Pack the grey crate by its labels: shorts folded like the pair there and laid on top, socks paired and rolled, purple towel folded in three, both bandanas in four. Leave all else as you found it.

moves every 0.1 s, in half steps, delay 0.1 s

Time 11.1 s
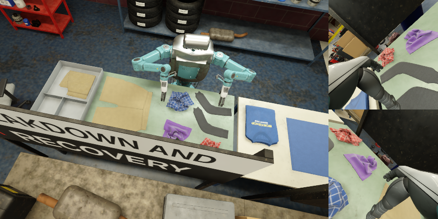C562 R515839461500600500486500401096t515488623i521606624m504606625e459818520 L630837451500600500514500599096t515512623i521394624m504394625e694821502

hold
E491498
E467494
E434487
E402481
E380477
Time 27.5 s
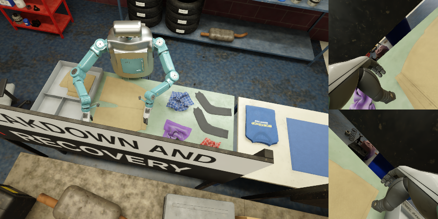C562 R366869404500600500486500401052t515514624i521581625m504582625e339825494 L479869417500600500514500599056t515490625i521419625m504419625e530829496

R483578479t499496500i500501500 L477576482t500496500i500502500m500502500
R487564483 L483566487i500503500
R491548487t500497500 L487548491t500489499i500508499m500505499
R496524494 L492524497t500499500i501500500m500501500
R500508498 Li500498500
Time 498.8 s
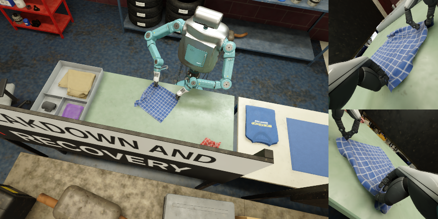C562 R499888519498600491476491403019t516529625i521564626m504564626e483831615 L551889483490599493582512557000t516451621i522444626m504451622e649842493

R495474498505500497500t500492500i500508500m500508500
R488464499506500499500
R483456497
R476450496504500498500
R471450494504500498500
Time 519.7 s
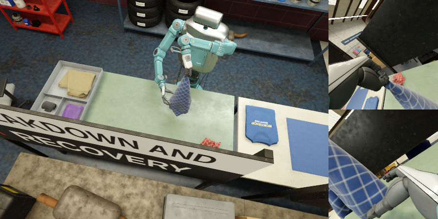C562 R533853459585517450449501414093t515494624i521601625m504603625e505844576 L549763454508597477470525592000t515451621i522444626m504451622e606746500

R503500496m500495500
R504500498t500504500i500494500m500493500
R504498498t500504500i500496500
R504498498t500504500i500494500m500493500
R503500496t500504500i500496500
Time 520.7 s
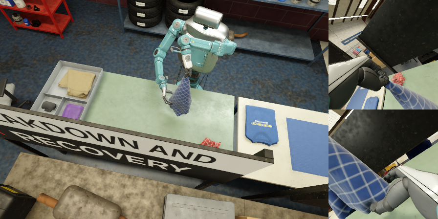C562 R535853458585517450449501414064t515507625i521586626m504586625e505843575 L549764454508597477470525592000t515451621i522444626m504451622e606746500

Rt500507500i500496500m500495500
Rt500503500i500495500m500495500
R500500500t500503500i500495500m500495500
Rt500503500i500495500m500496500
Rt500501500i500498500m500499500
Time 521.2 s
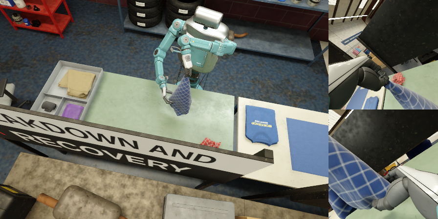C562 R536853458585517450449501414049t515515625i521579626m504578625e505843574 L549764454508597477470525592000t515451621i522444626m504451622e606746500

Rt501516497i500490498m500495499
Rt502529493i500481496m500490498
Rt502527493i500482496m500489498
Rt502521493i500485496m500489497
Rt500506499i500494499m500493499
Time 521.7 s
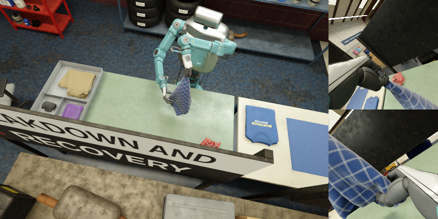C562 R536853458585517450449501414010t517539620i521561622m504568624e505843574 L549763454508597477470525592000t515451621i522444626m504451622e606746500

Rt499497502i500499501m500497500
Rt499494503i500501501m500499501
R501498497t499499501i500497500m500498501
Rt500499502i500499501
Rt501509497i500493498m500495499
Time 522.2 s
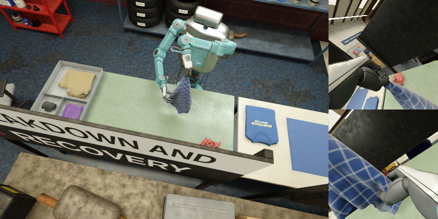C562 R536853457585517450449501414004t516540621i521557623m504561623e505843574 L549763454508597477470525592000t515451621i522444626m504451622e606746500

Rt502516494i499489496m500492498
Rt502521490i499485494m500491497
Rt503522489i499484493m500492497
Rt503523488i499482492m500493497
Rt503523488i499481492
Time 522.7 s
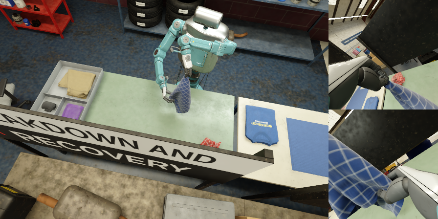C562 R536853457585517450449501414000t516543621i521556623m504553622e505843574 L549763454508597477470525592000t515451621i522444626m504451622e606746500

Rt503524488m501495499
Ri499480491
Ri502479491m501495499
Rt504525487i501478490m500494498
hold
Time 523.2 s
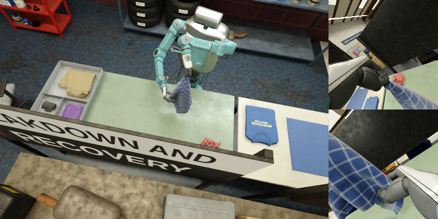C562 R536853457585517450449501414000t516544621i519556624m505551622e505843574 L549763454508597477470525592000t515451621i522444626m504451622e606746500

Rt503526486i500477489m500494497
Rm501494497
hold
hold
hold
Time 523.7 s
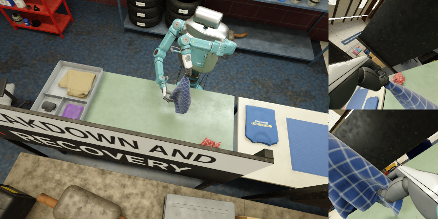C562 R536853457585517450449501414000t516545621i521556625m504549622e505843574 L549763454508597477470525592000t515451621i522444626m504451622e606746500

Rt503525487
hold
hold
Rt503525486
hold
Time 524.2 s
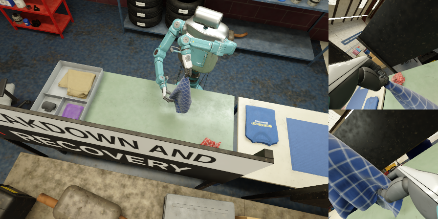C562 R536853457585517450449501414000t516545621i521556625m504550622e505843574 L549763454508597477470525592000t515451621i522444626m504451622e606746500

hold
hold
hold
R494498507502500504500 L504504500500506500500
R492498515503498507500 L513508500502512499500e537490480
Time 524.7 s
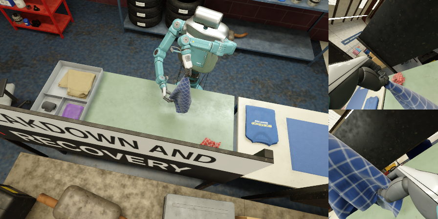C562 R536853457585517450449501414000t516545621i521556625m504550623e505843574 L549763454508597477470525592000t515451621i522444626m504451622e606746500

R487496524506498513500 L523512502503520501500e560482472
R486494531508498516500 L531514505504524500500e572486466
R483494535509498515500 L534518506504528500500e574496460
R484494536509496515500 L533518504504528500500e573502463
R486492535509496515500 L536520505507528501500
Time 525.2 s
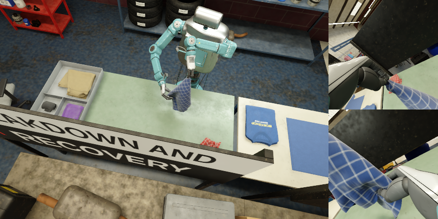C562 R532852464583529452450500413000t516545621i521556625m504550622e493836579 L555767455504597478488523597000t515448620i522445626m504451622e621743492

R489490534510498517500 L537520507507528501500t505480488
R492492535510498517500 L534522506506528499500
R492492535508498516500 L532522507504528500500
R494494529506498513500 L527518505504524500500
R498496514 L515508504
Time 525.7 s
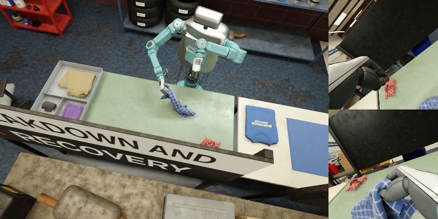C562 R529851473578545457452500412000t516545621i521556625m504550622e487832586 L564773457498598482513518598000t514447619i522448625m504450622e639746484

hold
hold
L500500500500500500500t504484491i497518491m501505498
Lt502492495i499512495m500502500
Lt501499498i499507498m500500501
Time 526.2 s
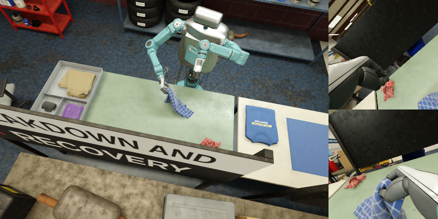C562 R528851475577548458453500412000t516545621i521556625m504550622e486831587 L566774457497599483518517597000t515447619i522448625m504450622e643748483

Lt499507501i498501500m499497502
Lt499510503i498497502m499496503
Lt499509502i499498501
Lt499508502
Lt499506501
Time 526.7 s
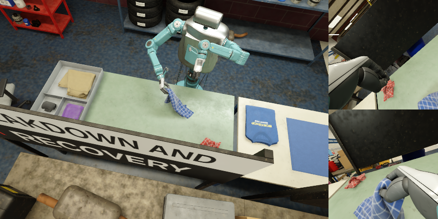C562 R529851475577548458453500412000t516545621i521556625m504550622e486831587 L566774457497599483518517597000t514453620i523446627m503449625e643748483

Lt500498499i500503498m500501499
Lt502484494i499512495m501505497
Lt500506502i500501500m500502500
Lt500507503
Lt500507503m500501501
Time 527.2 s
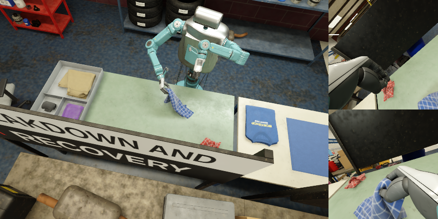C562 R529851475577548458453500412000t516545621i521556625m504550622e486831587 L566774457497599483518517597000t514455620i524450625m503448625e643748483

hold
Lt501499501i499501500
hold
Lt501498501
Lt501497501m501501500
Lt501496500i499502499
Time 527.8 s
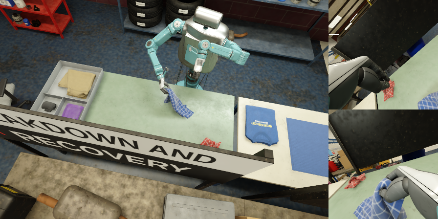C562 R529851475577548458453500412000t516545621i521556625m504550622e486831587 L566774457497599483518517597000t514461624i522449626m503449626e643748483

Lt502486494i498511495m501505497
Lt503483493i498513495m500506497
Lt502488495i499509496m500504497
Lt501498499i500503499m500501500
Lt501499499i501502499m501500500
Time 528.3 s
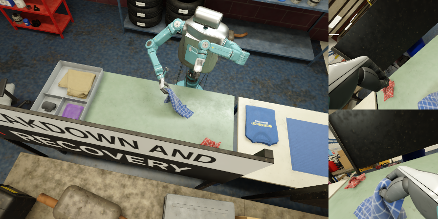C562 R529851475577548458453500412000t516545621i521556625m504550622e486831587 L566774457497599483518517597000t514457624i521450625m504451624e643748483

Lt501499499i501501500m500500501
L502506499500502500500m500500499
L505524497500510500500t501500500i500499500m500498500
L511546495502518499500t500504500i500494500m500494500
R500500500 L517568494504526498500t500506500i501489501m500492500
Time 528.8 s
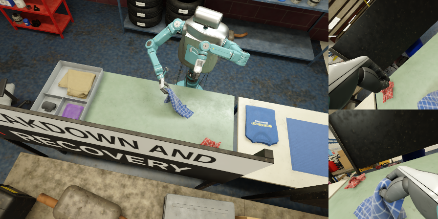C562 R529851475577548458453500412000t516545621i521556625m504550622e486831587 L566777457496599484523517596000t514460624i522449626m504449625e645749482

L519582493504532498500t500505500i500494500m500494500
L520588491504534498500t500506501i499494500m500493501e559554479
L520590491504534498500t501504501i499497499e557552484
L518590491504534498500t501505501i499495500m500494501e554554488
L516590492504534498500m500497500e549556490
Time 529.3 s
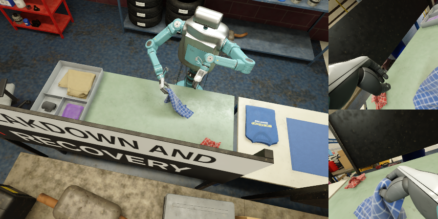C562 R528850475577548458453499412000t516545621i521556625m504550622e486831587 L571799455494599488550513586013t515467624i521439625m504439626e658762477

L514590491504534498500t500505500i500495500m500495499e548558493
L511590490502536499500t500503500i500498500m500497500e539550497
L511592490504536498500t500506500i500495500m500494500
L509590491504532498500t500503500i500497500m500497500
L508590489502530499500t500504500i500496500m500496500
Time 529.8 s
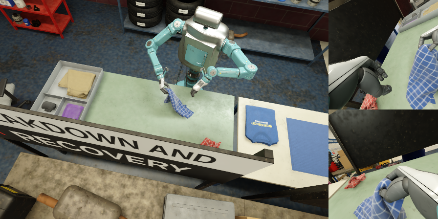C562 R529851475577548458453500412000t516545621i521556625m504550622e486831587 L574823453493600493575510566025t515473625i521433626m504432625e669776475

L506590488501528497500m500498500
L507592488503526496500t500503500i500497500m500497500
L506592488503526496500t500503500i500497500e499530498
L505592487501526497500m500498500e492528497
L503592488501528497500t500503500i500498500m500498500e485530496
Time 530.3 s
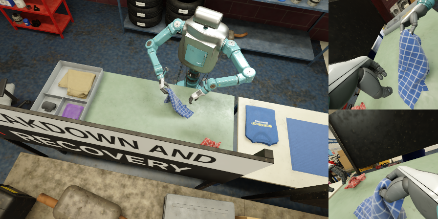C562 R529851475577548458453500412000t516545621i521556625m504550622e486831587 L576847450494600497589507545034t515477624i521428626m504428625e671786475

L504594489501528497500
L503592492501526497500t500502500i500498500m500498500
L501592493500526496500
L500592496500522496500
L501592497499514498500
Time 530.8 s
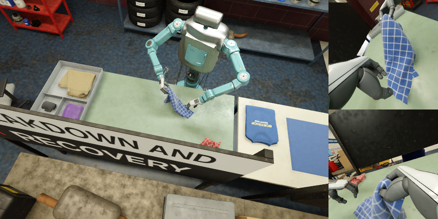C562 R529851475577548458453500412000t516545621i521556625m504550622e486831587 L577872448497600500597503522039t514480624i521426626m504426625e666796474

L502586499e477544502
L500568500e479532503
L500546500
L500520500
hold
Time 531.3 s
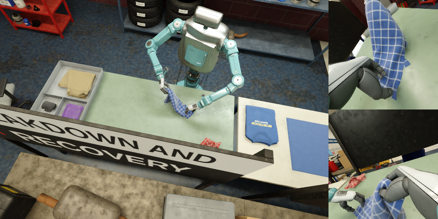C562 R528851475577548458453499412000t516545621i521556625m504550622e486831587 L577890448497600500598503518039t514480624i521426626m504426625e660806474

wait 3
L500500500
hold
L500502500
L500510500
L500518500
L500522500
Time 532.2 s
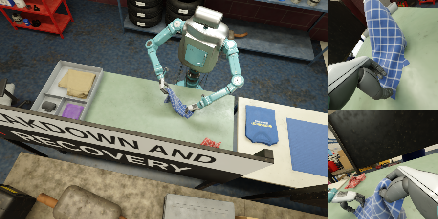C562 R529851475577548458453500412000t516545621i521556625m504550622e486831587 L577890448497600499598503518039t514480624i521426626m504426625e660807475

L500520500
L499514498
hold
L503510501t500499500
L503508501
